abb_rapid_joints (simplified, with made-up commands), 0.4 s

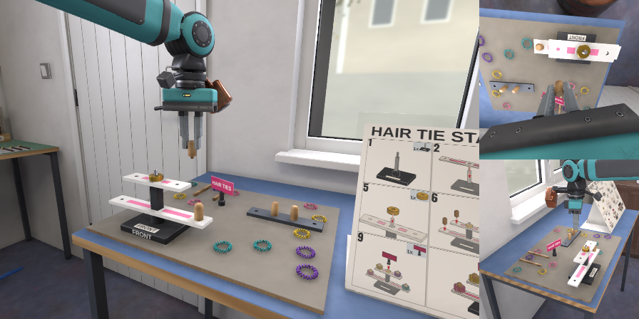R joints 23 -1 100 0 80 -37, 606 -230 962, 0 -1 -100, -24 97 -1, 17. Camera 124 -531 1059, 91 35 -23, 36 -93 3
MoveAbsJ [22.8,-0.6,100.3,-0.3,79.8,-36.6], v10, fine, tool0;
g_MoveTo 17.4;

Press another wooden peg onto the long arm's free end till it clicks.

MoveAbsJ [15.6,-5.6,105.6,-0.1,79.6,-49.9], v200, fine, tool0;
g_MoveTo 0.0;
